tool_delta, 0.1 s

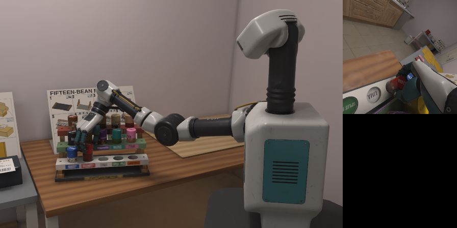R -301 495 1173, -8 100 -2, -57 -6 -82, 30, tips 15 23 124, 24 68 125, 6 68 125, -10 43 56, -22 42 51. Base. Camera 612, 1 28 96, 100 -4 0

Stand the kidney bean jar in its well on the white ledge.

R500500506500500500485t502517496i499491498m500494497r500499500l500500500 B500500500
